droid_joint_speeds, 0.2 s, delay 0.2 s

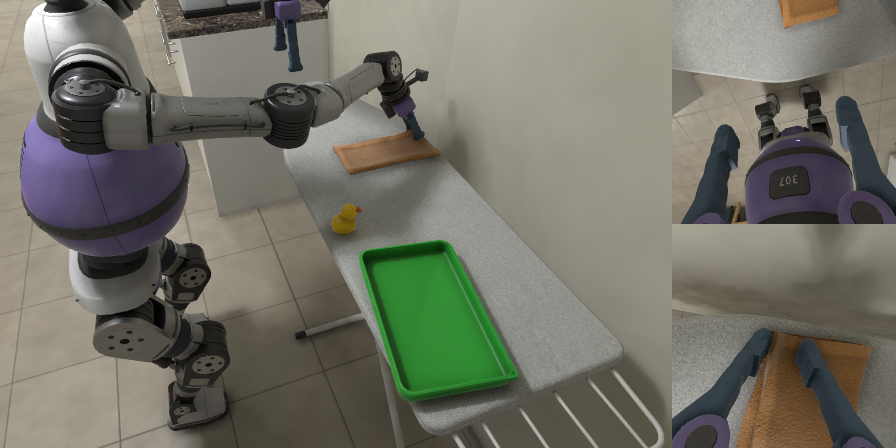R joints 79 5 -81 40 -123 65 -138, 752 -111 907, 49 -3 -87, -5 -100 0, 28. L joints 112 1 -87 77 -69 98 -102, 441 -60 1132, 0 0 -100, 0 -100 0, 100. Torso joints 229. Camera 176 -1045 1563, 26 69 -68, 93 -36 0

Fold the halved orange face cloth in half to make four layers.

[-0.01, 0.21, 0.22, 0.60, -0.11, 0.77, 1.38, 0.72, -0.01, 0.00, 0.00, 0.00, 0.00, 0.00, 0.00, 0.00, 0.002]
